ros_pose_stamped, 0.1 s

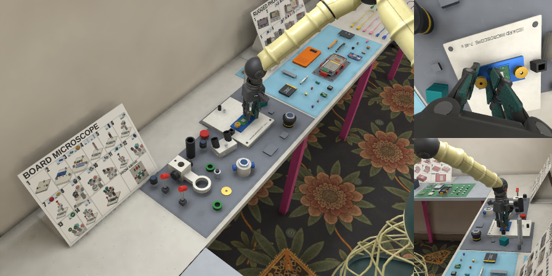R 735 -444 56, 0 0 -100, 86 50 0, 25. Camera 677 793 1204, 13 -67 -73, -98 -20 0
pose: {position: {x: 0.7355, y: -0.4435, z: 0.0563}, orientation: {x: -0.499, y: -0.867, z: -0.003, w: 0.000}}
gripper: {position: 0.0250}

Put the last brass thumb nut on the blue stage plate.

pose: {position: {x: 0.7414, y: -0.4420, z: 0.0557}, orientation: {x: -0.687, y: -0.726, z: -0.003, w: 0.000}}
gripper: {position: 0.0153}
